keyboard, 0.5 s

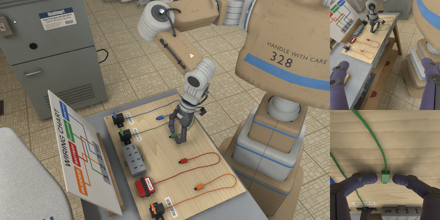R 15 778 607, -31 95 -10, 32 0 -95, 23, tips 0 -20 130, 0 20 131. L 473 488 430, -71 58 39, 62 26 74, 126, tips 0 75 146, 0 -74 147. Base. Camera 779, -2 72 69, 100 2 0

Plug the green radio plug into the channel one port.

R> f2 x10 thumb 0 5 -1 index 0 -6 0
